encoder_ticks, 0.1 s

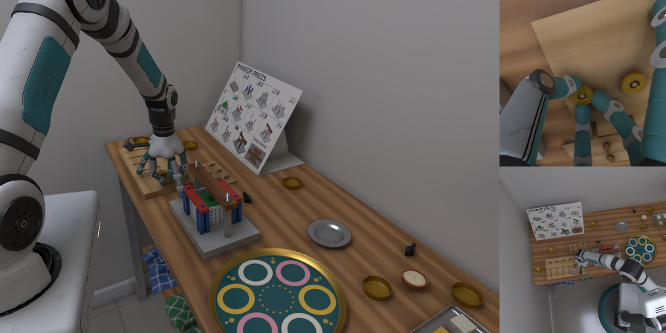R joints -64 40 97 0 43 27, 308 507 856, 0 0 -100, 81 59 0, 18, tips 0 -16 147, 95 -31 142, 10 13 147, -11 15 146, -96 -31 143. Torso joints 665. Base. Camera 282 -432 1416, 25 84 -49, 96 -27 3
1323,2503,3151,2053,2534,2358,18,0,-16,147,95,-31,142,10,13,147,-11,15,146,-96,-31,143,665,0,0,2048

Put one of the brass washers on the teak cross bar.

1324,2491,3152,2052,2545,2358,4,0,-2,139,91,-30,144,1,3,140,-4,6,141,-99,-32,140,665,0,0,2048
